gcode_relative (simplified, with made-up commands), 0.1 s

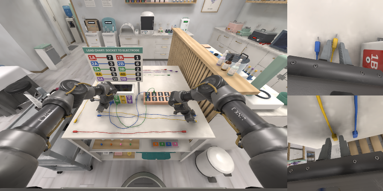R 527 -392 25, -8 -67 -74, 99 -12 0, 21. L 621 375 25, 7 54 -84, 99 -12 0, 21. Base. Head 0 45. Camera 132 0 693, 71 0 -71, 0 -100 0

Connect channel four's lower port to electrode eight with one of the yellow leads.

T1 G91 G1 X-0.4 Y-1.1 Z-1.5
T2 G91 G1 X-0.6 Y0.3 Z-1.6
